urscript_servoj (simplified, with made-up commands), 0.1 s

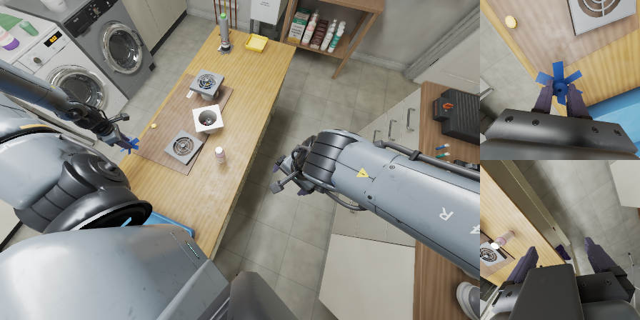R joints 135 -3 -132 112 -34 28 -158, 392 11 350, 0 0 -100, 0 -100 0, 94. L joints 8 120 -92 111 -6 9 -108, 45 645 177, 0 0 -100, -27 -96 0, 29. Torso joints 710. Base. Camera 198 39 857, 24 24 -94, 72 -70 0
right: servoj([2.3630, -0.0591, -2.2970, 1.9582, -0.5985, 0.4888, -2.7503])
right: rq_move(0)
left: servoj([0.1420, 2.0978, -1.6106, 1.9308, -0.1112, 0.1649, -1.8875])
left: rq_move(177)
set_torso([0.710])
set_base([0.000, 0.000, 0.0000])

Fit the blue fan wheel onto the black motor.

right: servoj([2.3638, -0.0594, -2.2985, 1.9541, -0.5988, 0.4907, -2.7534])
left: servoj([0.1426, 2.0975, -1.6059, 1.9307, -0.1139, 0.1646, -1.8854])
left: rq_move(255)
set_base([0.010, 0.000, 0.0001])
